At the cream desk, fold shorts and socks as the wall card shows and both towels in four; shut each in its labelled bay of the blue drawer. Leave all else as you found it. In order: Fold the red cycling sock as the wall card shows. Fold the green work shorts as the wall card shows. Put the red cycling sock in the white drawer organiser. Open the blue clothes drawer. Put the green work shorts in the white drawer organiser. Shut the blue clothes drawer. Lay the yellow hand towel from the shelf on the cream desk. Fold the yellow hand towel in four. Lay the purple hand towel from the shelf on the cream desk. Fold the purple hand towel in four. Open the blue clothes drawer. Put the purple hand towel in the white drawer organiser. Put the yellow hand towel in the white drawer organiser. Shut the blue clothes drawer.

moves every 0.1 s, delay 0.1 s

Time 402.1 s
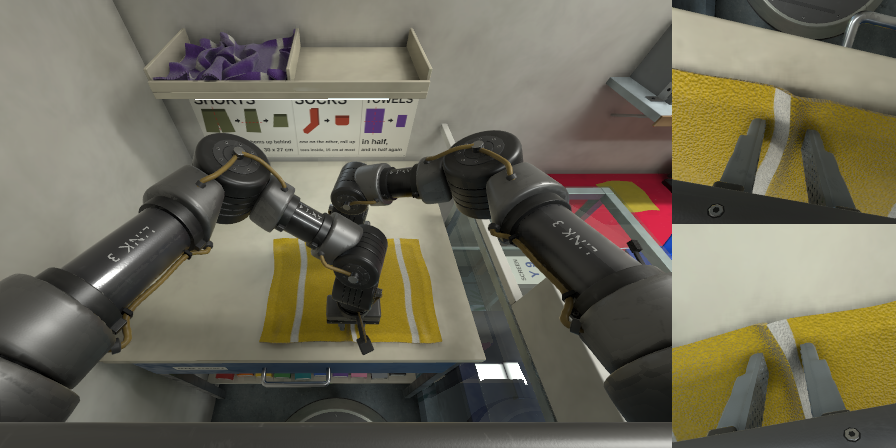C552 R511672366501597524600500497022e558570329 L512672308500600500400500503022e464570327 E500552

R501503500500500500490 L500502501500500500490
R500502501500500500491 L500502501499500500490
R500503501500500500491 L500502501499500500491
R500503501500500500494 L500503500500500500494
R500503500500500500495 L500502500500500500495
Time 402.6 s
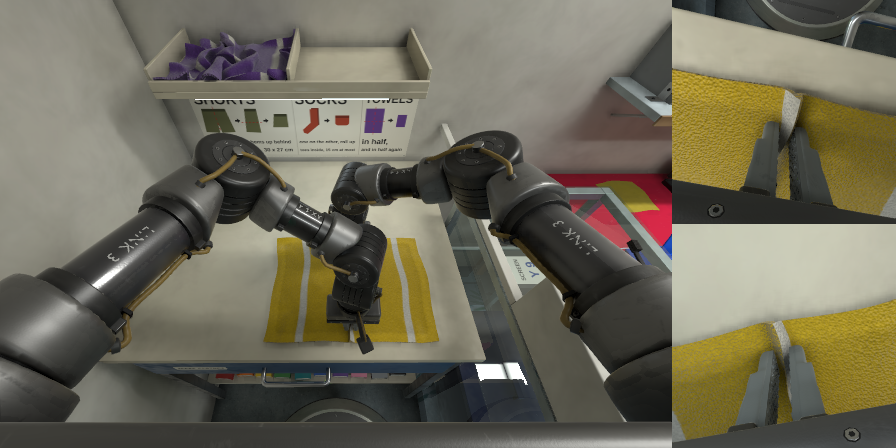C552 R511672366501597524600500497005e558570329 L512672308500600500400500503006e464570327 E500552

R500502500
hold
R500503500
R500503500500500500490 L500503500500500500490
hold
L500502500
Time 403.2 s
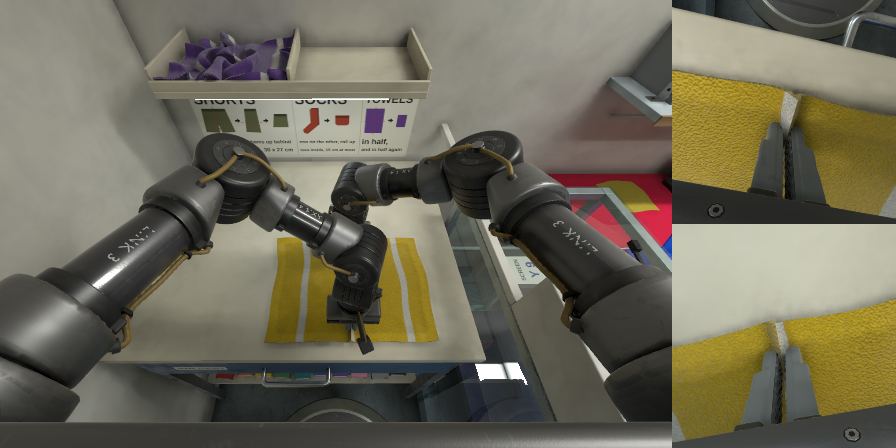C552 R511672366501597524600500497004e558570329 L512672308500600500400500503004e464570327 E500552

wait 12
R500502500
L500503500
R500503500
hold
hold
R497491500500500501500 L497491500
R494480501501500502500 L494479500
R493471502502500502500 L493471501
R493470500503499502500 L493469500
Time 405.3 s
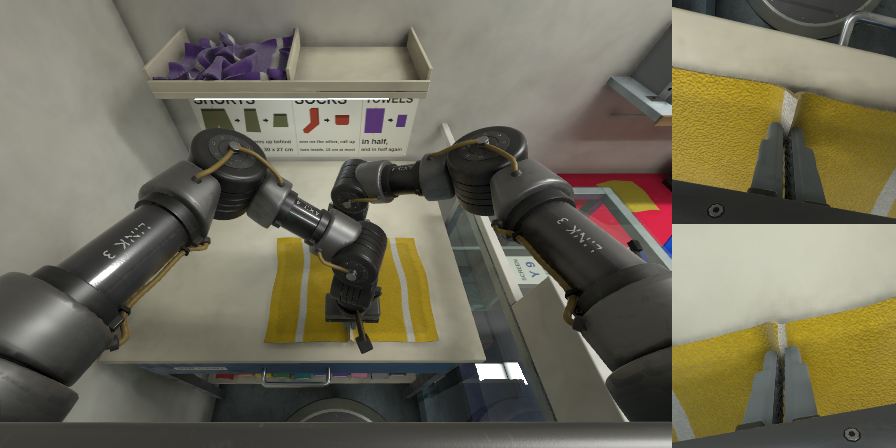C552 R510665366499597526600502497004e559566329 L510665308500600500400500503004e462565328 E500552

R493468500503499502500 L493469499
R493470500503500502500 L493470500
R492471501502500503500 L492471501
R491471501502500503500 L492470500
R490471501501500503500 L491471500
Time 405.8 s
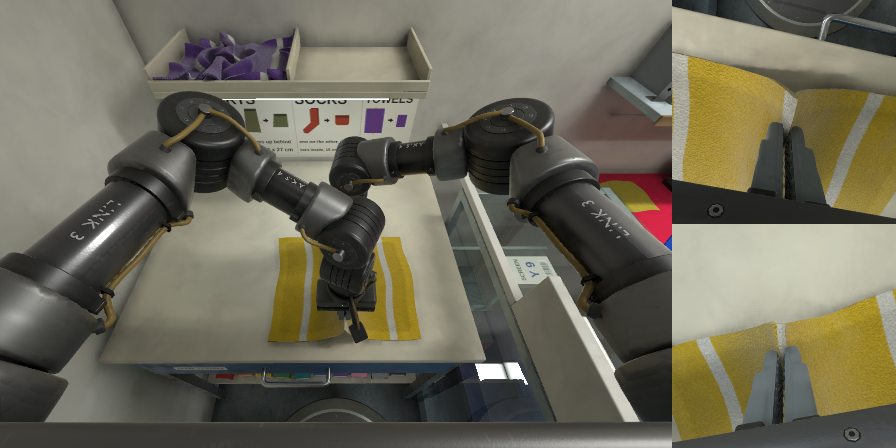C552 R506652366495595530600506497004e562557331 L507652308500600500400500503004e457553330 E500552

R489472500501500502500 L489472499e491473501
R489473500500500502500 L489473500e489473501
R487473500500500503500 L488473500e488477500
R487474501500500503500 L487474500e486479500
R486473501500500503500 L487473500e486478499
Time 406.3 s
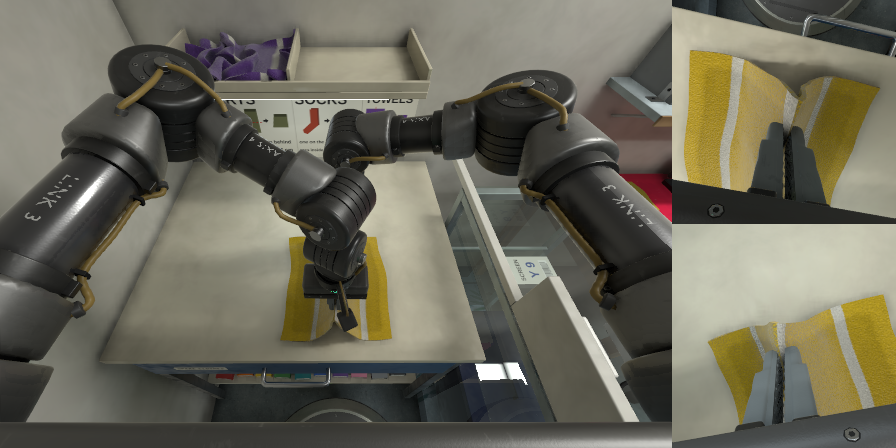C552 R500637366491595530599510497004e561549331 L501636308500600500400500503004e451541331 E500552

R486473501 L487473501
R486474499500499503500 L486474500
R486474500 L486474500
R486474500500500503500 L486474500
R486474500500500503500 L487474500
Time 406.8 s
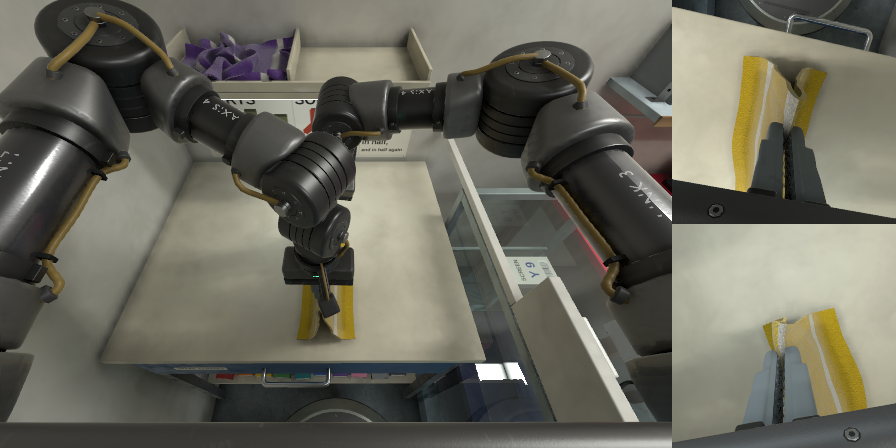C552 R493624366487594530599514498004e558541330 L494623309500600500400500503004e442530330 E500552

R487476500500500503500e495483497 L487476500e487471492
R492484500 L492484500e493477493
Le498488496
hold
hold
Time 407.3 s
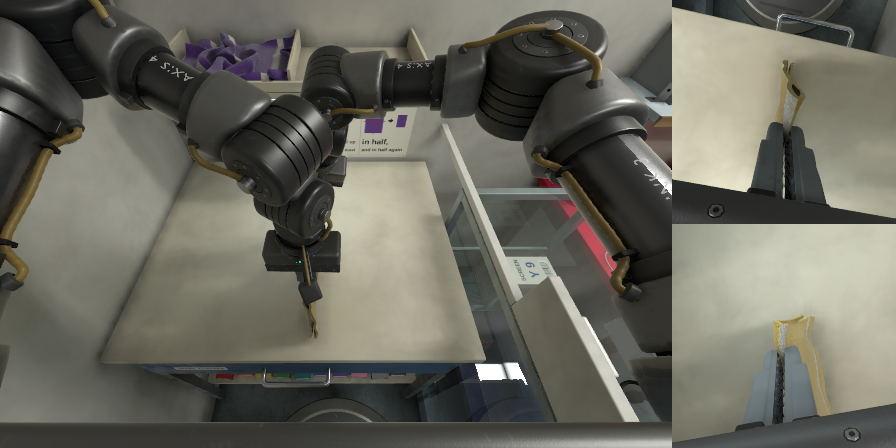C552 R490617366485594530599517498004e557536330 L490616309500600500400500503004e439522328 E500552

R500500501 L500500500
hold
hold
R500500500501500501500
hold
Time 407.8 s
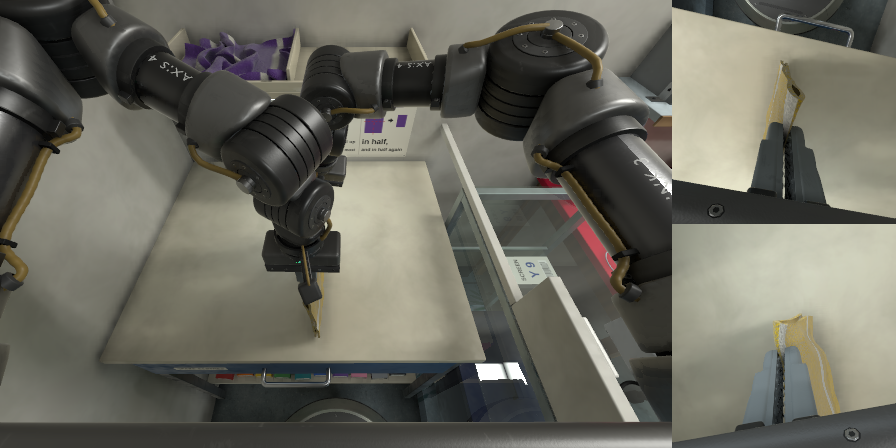C552 R490617367485594531599517498004e557536330 L490616309500600500400500503004e439522328 E500552

hold
hold
hold
hold
hold
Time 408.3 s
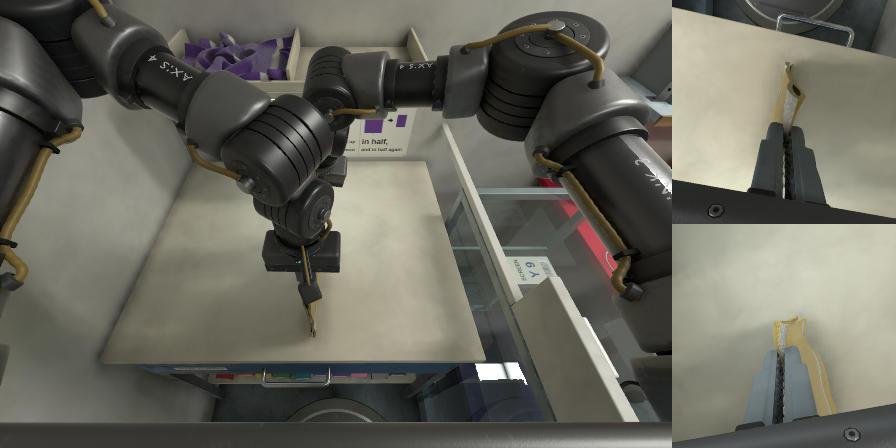C552 R490617367484594531598517498004e557536330 L490617309500600500400500503004e438522328 E500552

hold
hold
hold
hold
hold
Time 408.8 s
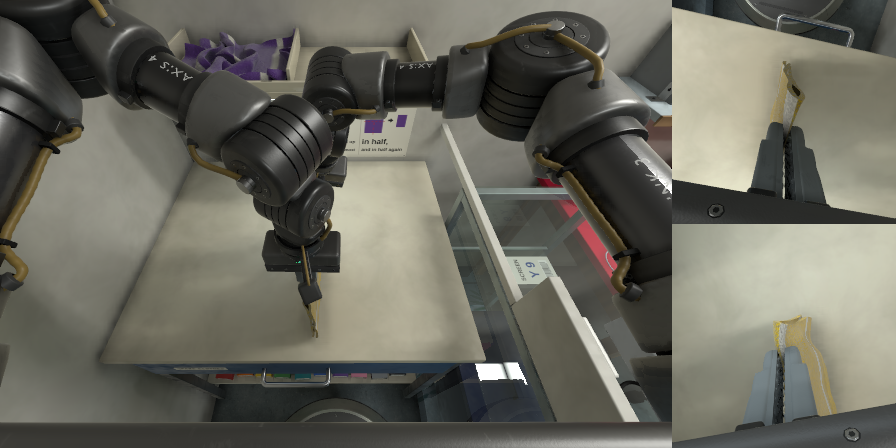C552 R490617367484594531598517498004e557536329 L490617309500600500400500503004e438522328 E500552

hold
hold
hold
hold
hold
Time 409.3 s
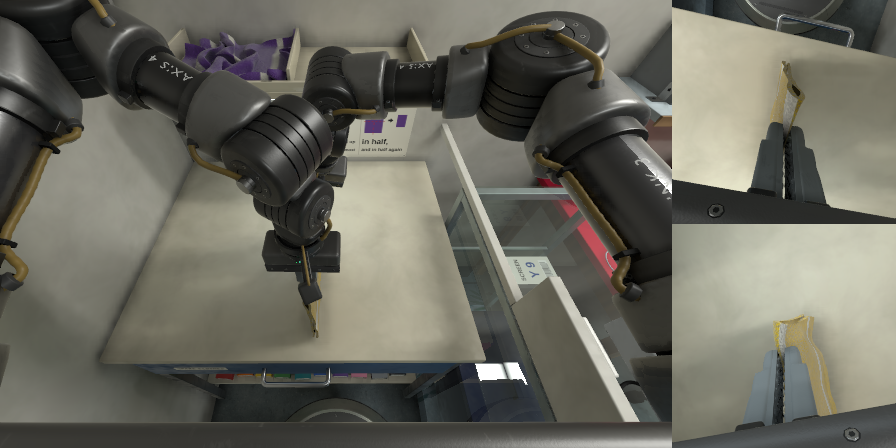C552 R490617367484594531598517498004e557536329 L490617309500600500400500503004e438522328 E500552

hold
hold
hold
hold
hold
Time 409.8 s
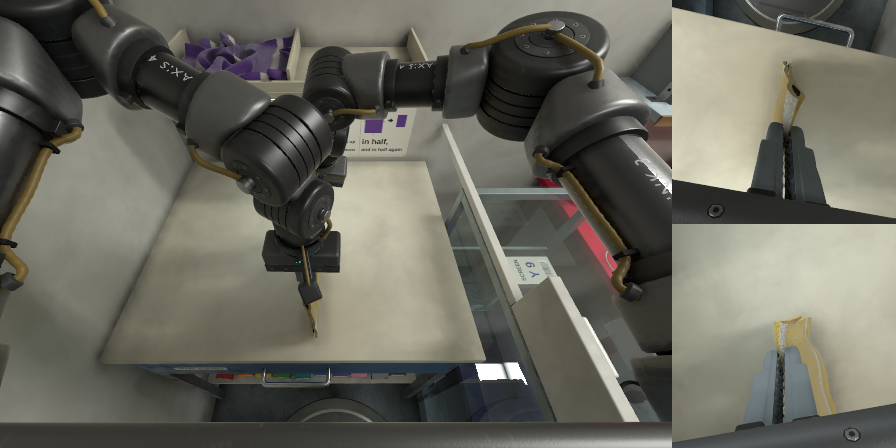C552 R490617367484594531598517498004e557536329 L490617309500600500400500503004e438522328 E500552

hold
hold
hold
R503503500 L503504500
R506507500 L507508499
R509510500 L509511499
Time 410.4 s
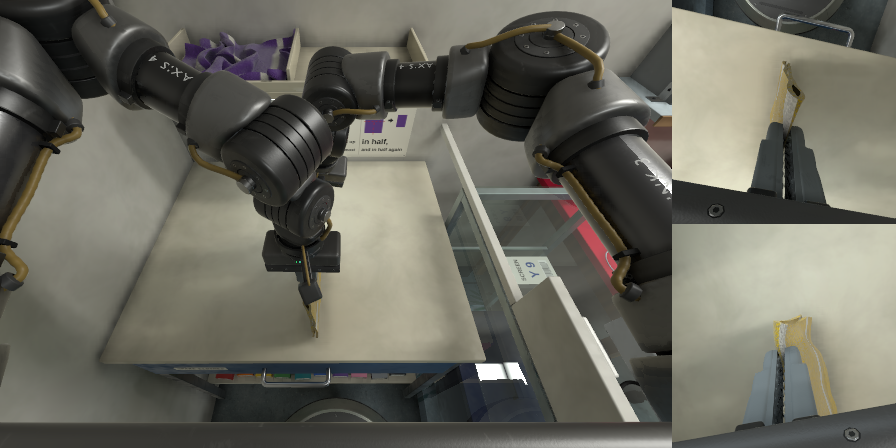C552 R491618367484594531598517498004e558537330 L491618309500600500400500503004e440523328 E500552

R510511500501501501500 L509511500
R510511500 L509511500501500500500
R509511500 L509511499
R513514500 L512514499500500499500
R518518500 L517519499500500498500
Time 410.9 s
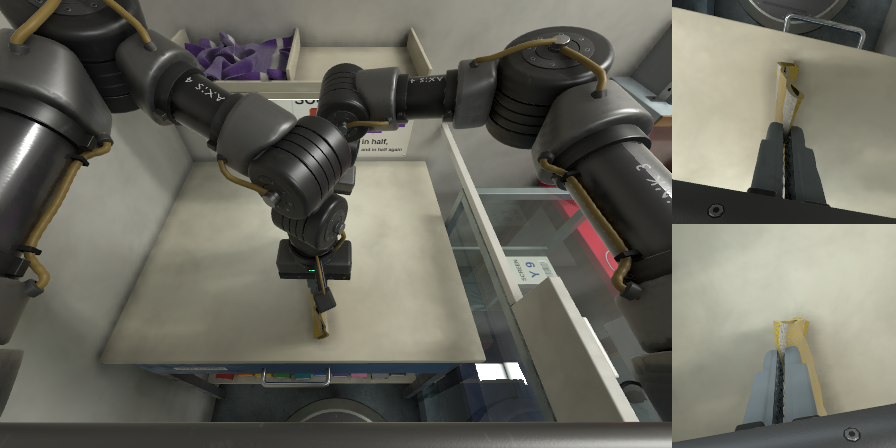C552 R496624367484593532598518497004e563541331 L496624309500600500400500503004e446528329 E500552

R521521500 L521521499500500497500
R522520500 L522521499500500496500
R523520500 L522520499500500496500
R522519500 L522519499500500496500
R522520499 L523519499500500496500
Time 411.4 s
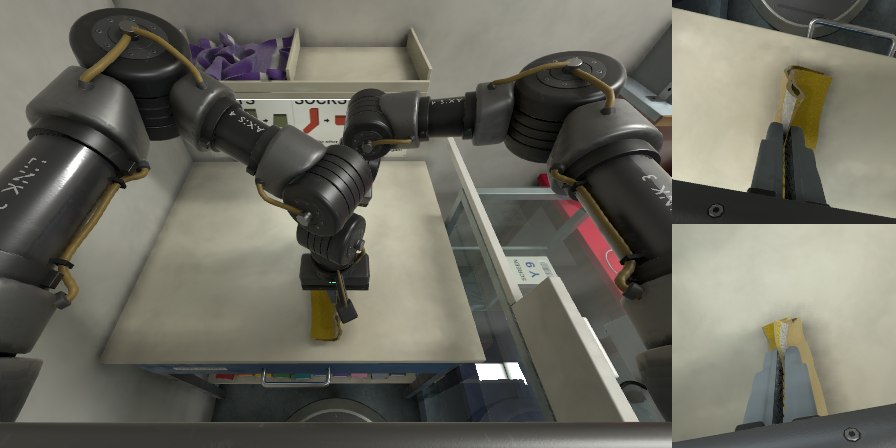C552 R505633366484593532598518497004e573548331 L506633308505600500400505503004e453539330 E500552

R522519499 L523518499500500496500
R523519500 L524518499500500496500
R524519500 L524518499500500496500
R523519499 L523519499500500497500
R522518499 L522519499500500497500
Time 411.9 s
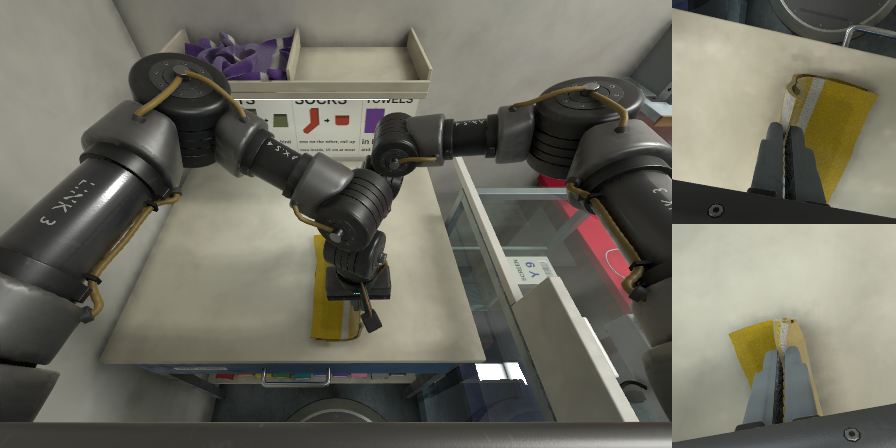C552 R518644366484594532598518497004e583554330 L518644308511599500401511503004e460549329 E500552

R521518500 L521518499500500496500
R520518500 L520518499500500496500
R519519500e514509496 L519518499500500496500
R519519500 L519519499500500496500
R519518500 L519518499500500496500
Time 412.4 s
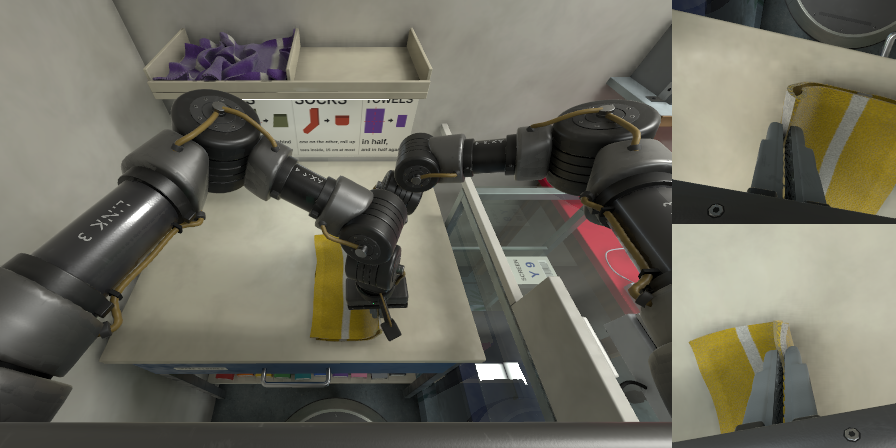C552 R527652366484594532598518497004e591559328 L528652308516599499401516503004e466558328 E500552

R519518500 L520517499500500497500
R520517500 L520517499500500497500
R520517500 L520517499500500496500
R521516499 L520516499500500496500
R520515500 L521515499500500497500
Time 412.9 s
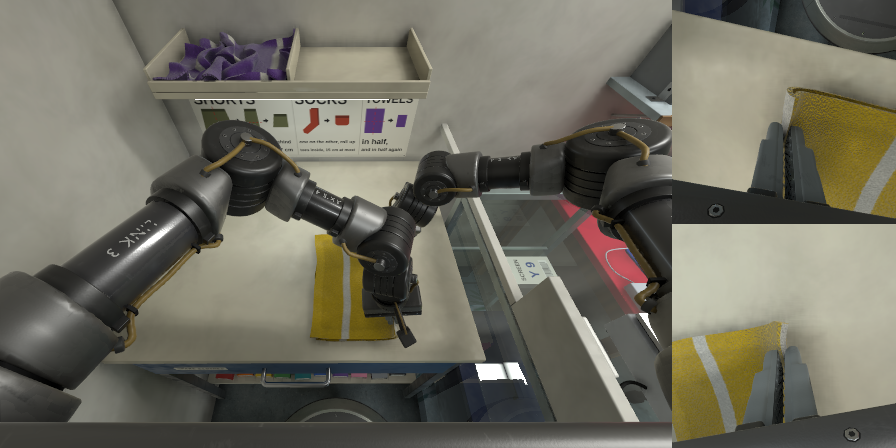C552 R537661365484594532598518497004e599565325 L537661308521598499402521503004e471566325 E500552

R518512500 L519512499500500497500e507520493
R516510500 L516510499e504518494
R515508500 L514508499500500498500
R513508500 L513507499
R509505500 L509505499500500499500
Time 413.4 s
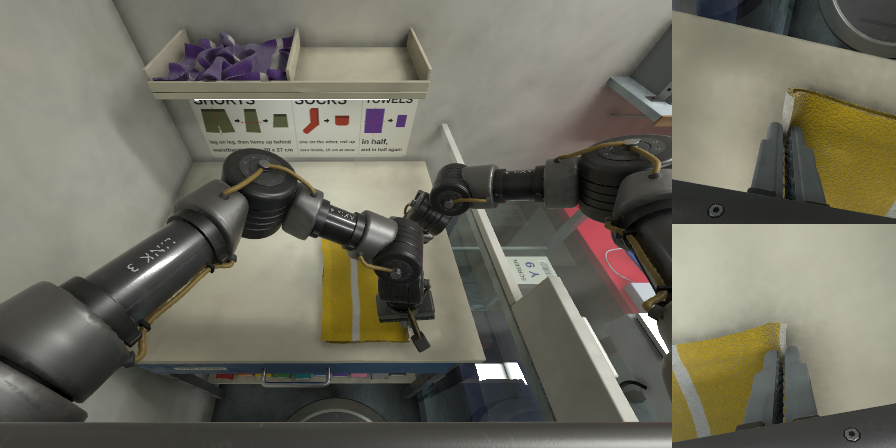C552 R546667365484594532598518497004e605568322 L546667307525597499403525503004e476573321 E500552

hold
hold
hold
hold
hold
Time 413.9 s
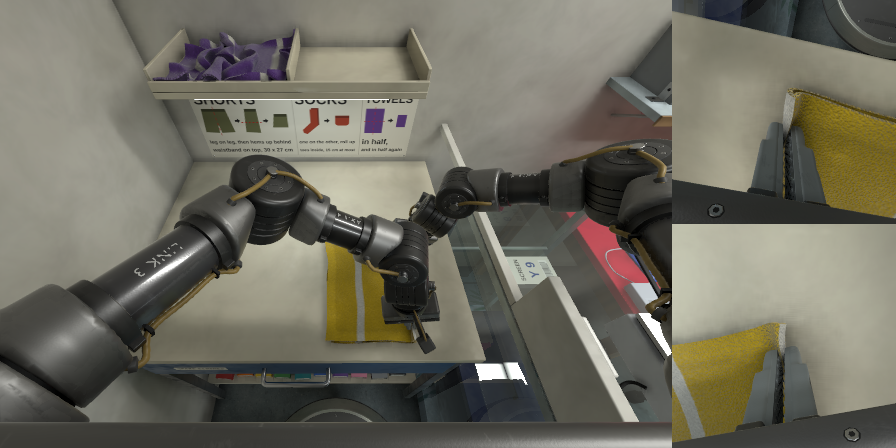C552 R547668365484594532598518497004e606568321 L548668307525597499403525503004e477574321 E500552

R503499500500500500540 L503499499500500499540
R507499500500500500540 L506499499500500499540e501506498
R509499500501500500540 L509499499500500500540e502509496
R509500499500500500540 L508499500500500500528e504507496
R508499499500500500528 L508498500e507503496
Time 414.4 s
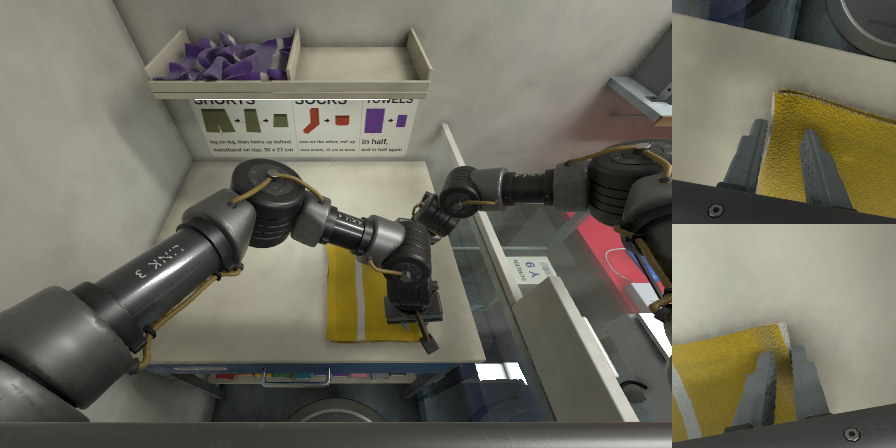C552 R550667365484593532598518497029e608567320 L550667307525597499403525503043e478576319 E500552

R507496500 L507497501
R506488500 L506488500
R505479500 L503479500
R502472500 L500472500
R499473499 L496474499
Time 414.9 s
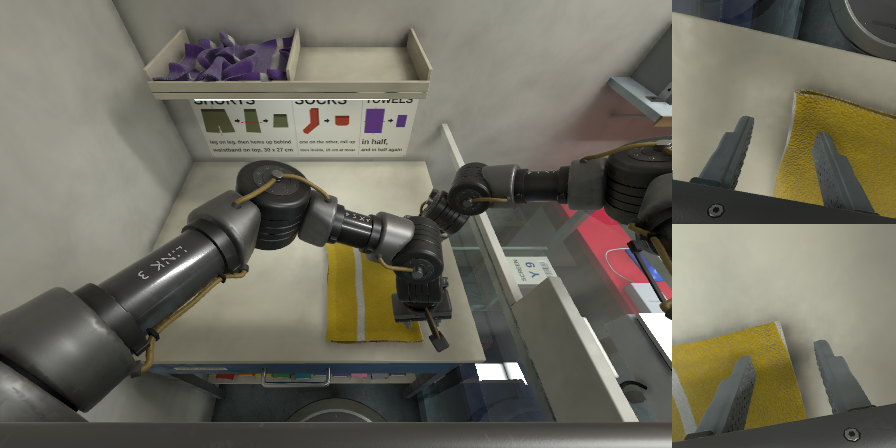C552 R553662365484593532598518497050e611563319 L553662307526597500403526503050e479572320 E500552

R497482500 L497482500
R498493500 L498493500
hold
hold
hold
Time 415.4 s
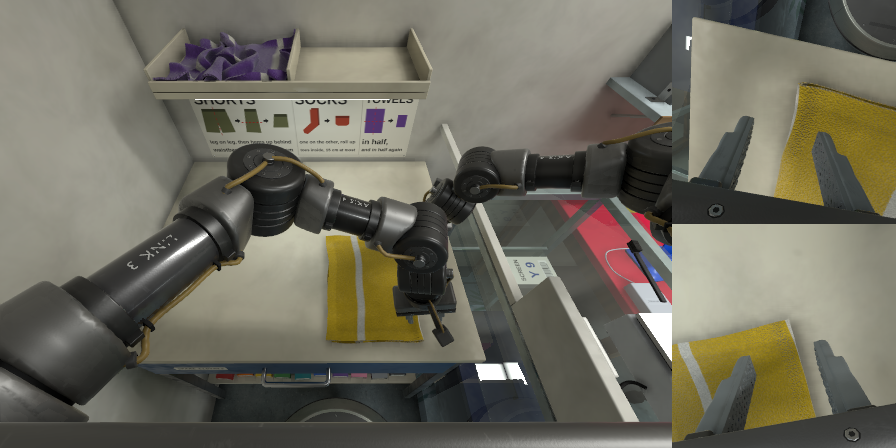C552 R553656365484593532598518497050e612560319 L552656307526597499403526503050e478569321 E500552

R500500498499494498504e498494502 L489499502499495500504
R500499496499489495500 L479499504497489499500
R500499496498486494500 L473498505496486499500
R500498496498486494500 L474497504495487499500
R501499495498486494500 L474496503495487499500
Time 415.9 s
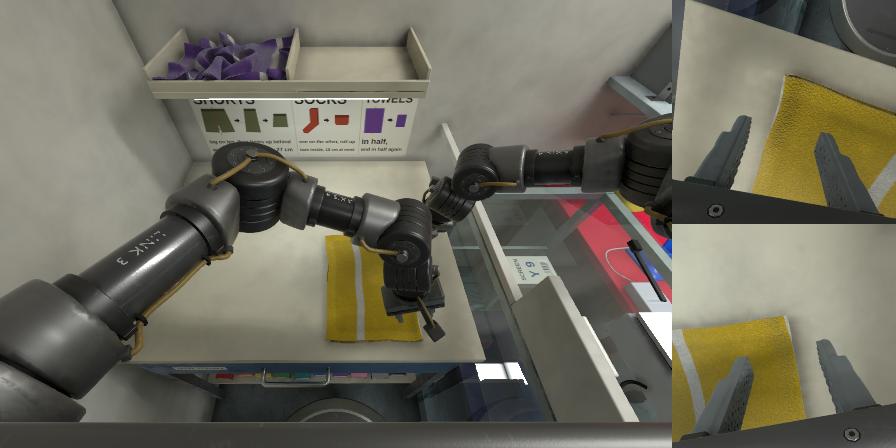C552 R553655364486595527599511513054e610556321 L543655309527596499405527486054e469571325 E500552

R502499494498486493500 L474497503496486499500
R502499495498486493500 L474497503496486499500
R501498496498486494500 L474497503496486499500
R501499495498486494500 L474497504496487499500
R501499495498486494500 L474497504496487499500
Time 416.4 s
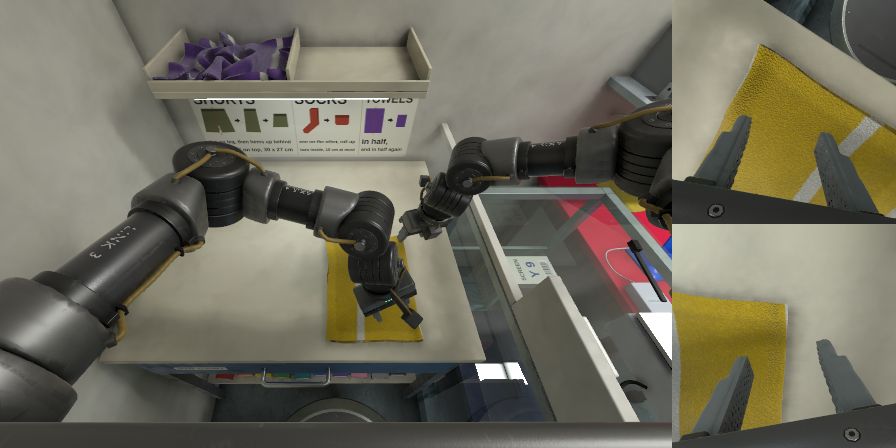C552 R554655361490597522594502534054e606553323 L532653310529596499410527465054e454573328 E500552

R501498495498486494500 L474498505496486499500
R501498496498486493500 L474499506496486499500
R501499495498486493500 L475500508496487499500e470500502
R500500495498486494500 L475501510495487499500
R500499495498486494500 L477503512495487499500
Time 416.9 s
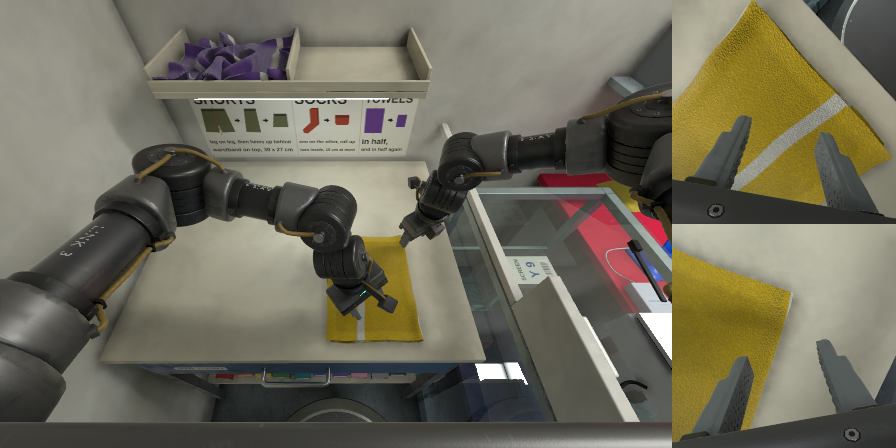C552 R554654359496599517583494556054e601550325 L519653313531595499422525443054e439574330 E500552

R501500494498486494500 L480505514496486499500
R501500490498485496500 L485507514496486499500
R500502484497484498500e503503499 L489508513495485499500
R499504481497484499500e505506498 L492508513494485500500
R497507482497484499500e502508500 L494507513495485500500
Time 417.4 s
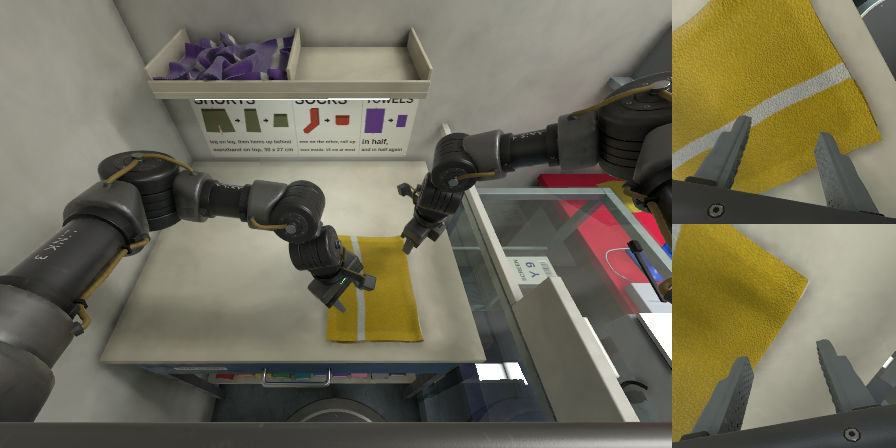C552 R554655354499599512565491576054e600550325 L511656320533594499439521424054e429578328 E500552

R495509483497484499500e497504501 L495508514495485500500
R494509484497484499500e495504502 L495509514495484500500
R493510484497484499500 L496509514494484500500
R493510486498484499500 L496509514495485499500
R493511486498484499500 L497509514495485499500
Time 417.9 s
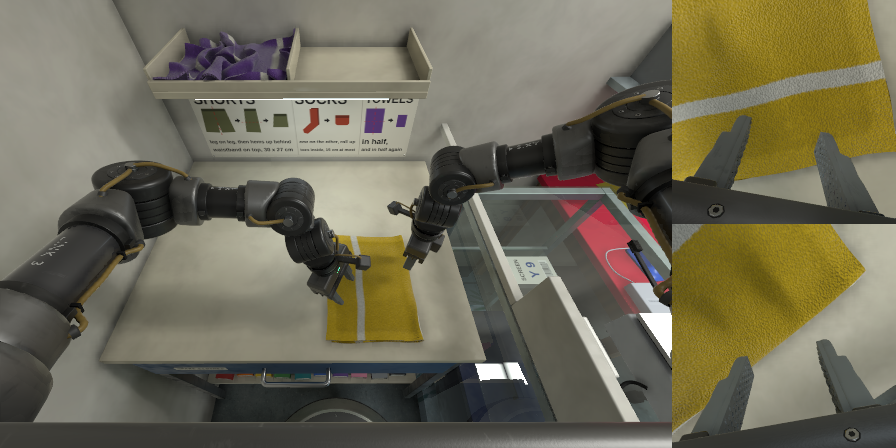C552 R552659346498600507541494591054e598552326 L509660327533594499461512409054e426581327 E500552

R493512486497484499500e493510502 L496510513495485500500
R492511486497484499500e495514501 L497509514495485500500
R492511486497484499500e494515501 L496509514495485500500
R493511485497484499500 L496509514495485500500
R494510486498485499500 L496508513495485500500
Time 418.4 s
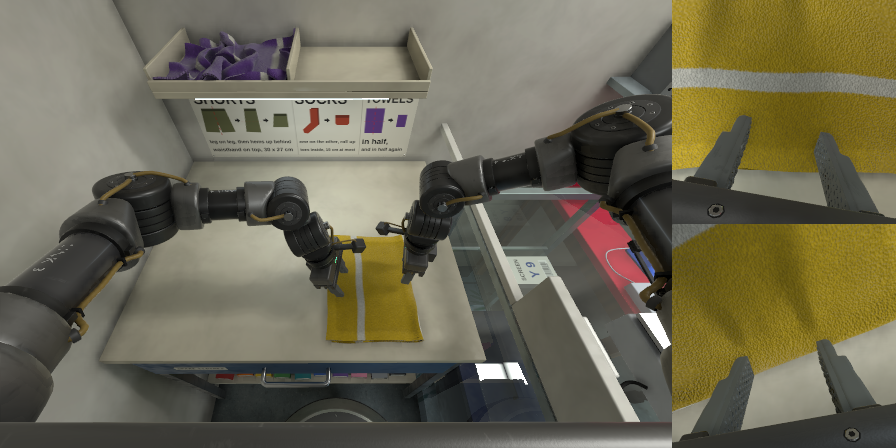C552 R547665338499600501512499599054e595558327 L506665335534594499489503401054e425585325 E500552

R496506490499490499500 L498505508497490499500
L499502503
L500500500500500500500
hold
hold
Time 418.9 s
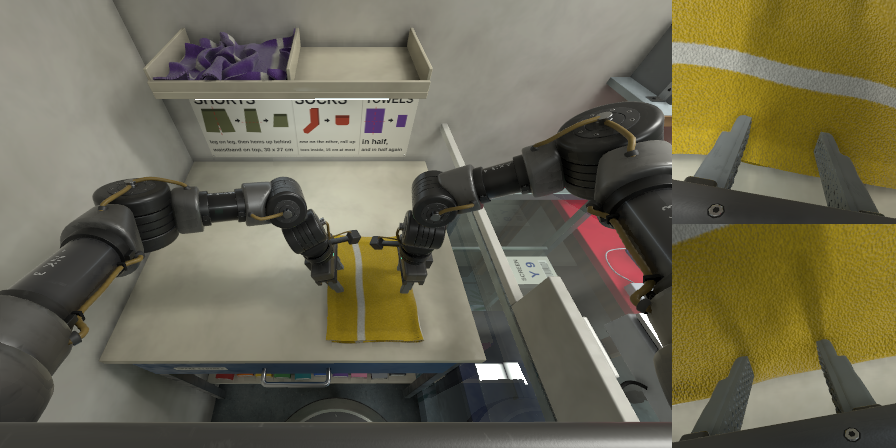C552 R546667336500600500503500600054e594559327 L506666337534594499497500400054e425586325 E500552

R501502500 L500502500
R500506500 L501506500
R500508500 L501508500
R500506500 L501506500
R500503500 L501503500
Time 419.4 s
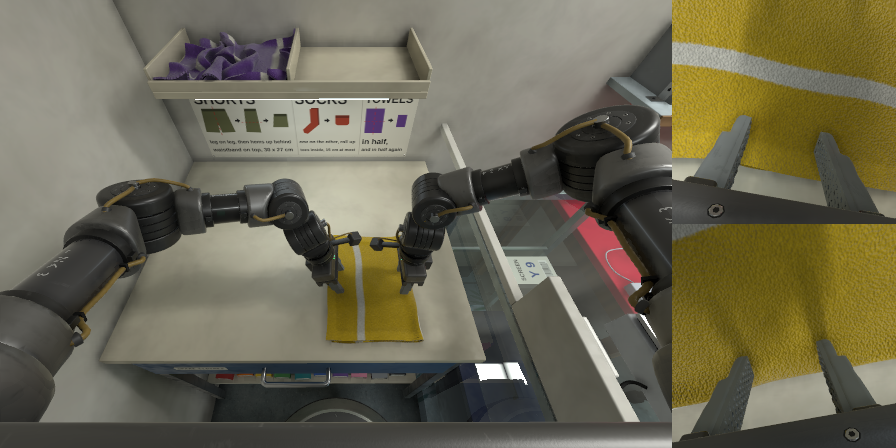C552 R546669336500600500503500600054e593561327 L506669337534594499497500400054e425587324 E500552

R500503500 L501503499
L501503499
R500503500 L500503500
R500503500 L501502500
R500503499 L501503500
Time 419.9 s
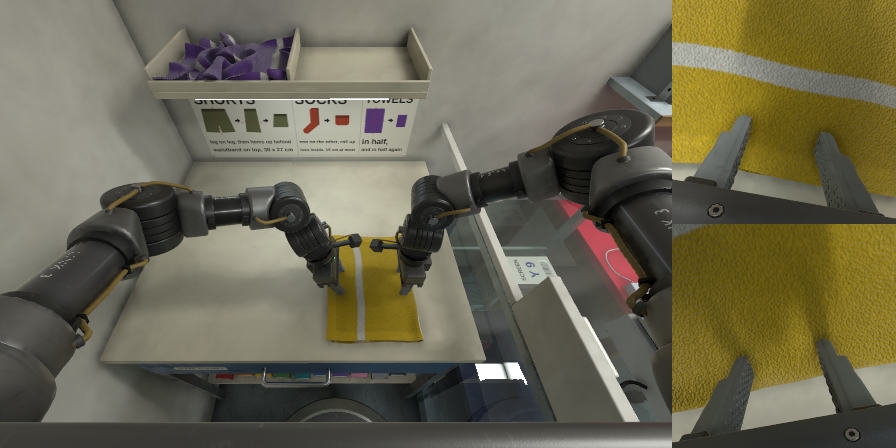C552 R546671336500600500503500600054e593562327 L507670337534594499497500400054e426588324 E500552

R500502500
R500502500
R500502500
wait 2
R500502500500500500490 L501502500500500500490
R500502500500500500490 L501502500500500500490
